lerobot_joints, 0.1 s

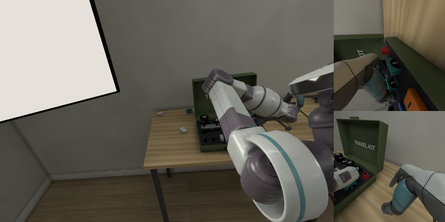R joints 77 82 -45 119 87 -47 35, 656 -330 926, -5 44 -90, 99 13 1, 40, tips 22 16 153, 21 99 155, 9 54 93. L joints 136 -2 -119 105 57 -112 73, 659 -56 873, 14 85 -51, -98 18 2, 30, tips 22 -22 153, 22 -88 155, 8 -55 79. Torso joints 348. Base. Camera -223 477 1601, 86 -6 -51, -15 -98 -14
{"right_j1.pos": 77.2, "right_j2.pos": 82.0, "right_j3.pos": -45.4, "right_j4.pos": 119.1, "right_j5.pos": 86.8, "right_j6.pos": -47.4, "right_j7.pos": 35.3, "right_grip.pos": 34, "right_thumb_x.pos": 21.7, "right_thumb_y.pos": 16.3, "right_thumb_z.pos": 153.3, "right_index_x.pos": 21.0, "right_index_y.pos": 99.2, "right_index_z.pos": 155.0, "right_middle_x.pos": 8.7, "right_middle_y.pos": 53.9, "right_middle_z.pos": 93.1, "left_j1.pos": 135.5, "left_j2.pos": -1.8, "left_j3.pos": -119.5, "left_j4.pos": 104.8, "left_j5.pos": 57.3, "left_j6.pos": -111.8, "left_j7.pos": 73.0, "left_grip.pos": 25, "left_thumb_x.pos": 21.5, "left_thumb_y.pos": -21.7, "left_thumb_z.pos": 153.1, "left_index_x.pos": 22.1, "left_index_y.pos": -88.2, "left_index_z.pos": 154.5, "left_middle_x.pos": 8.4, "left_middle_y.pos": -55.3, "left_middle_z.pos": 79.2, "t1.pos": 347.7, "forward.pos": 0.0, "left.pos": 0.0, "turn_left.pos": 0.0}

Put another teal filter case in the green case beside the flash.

{"right_j1.pos": 77.4, "right_j2.pos": 81.9, "right_j3.pos": -45.3, "right_j4.pos": 119.1, "right_j5.pos": 86.9, "right_j6.pos": -47.6, "right_j7.pos": 35.4, "right_grip.pos": 33, "right_thumb_x.pos": 21.7, "right_thumb_y.pos": 16.1, "right_thumb_z.pos": 153.3, "right_index_x.pos": 21.5, "right_index_y.pos": 99.8, "right_index_z.pos": 155.0, "right_middle_x.pos": 8.7, "right_middle_y.pos": 54.0, "right_middle_z.pos": 92.4, "left_j1.pos": 134.3, "left_j2.pos": -1.2, "left_j3.pos": -118.7, "left_j4.pos": 104.7, "left_j5.pos": 55.9, "left_j6.pos": -112.7, "left_j7.pos": 72.5, "left_grip.pos": 12, "left_thumb_x.pos": 22.8, "left_thumb_y.pos": -41.5, "left_thumb_z.pos": 149.9, "left_index_x.pos": 24.4, "left_index_y.pos": -69.7, "left_index_z.pos": 150.5, "left_middle_x.pos": 8.4, "left_middle_y.pos": -56.3, "left_middle_z.pos": 78.2, "t1.pos": 345.9, "forward.pos": 0.0, "left.pos": 0.1, "turn_left.pos": 0.0}
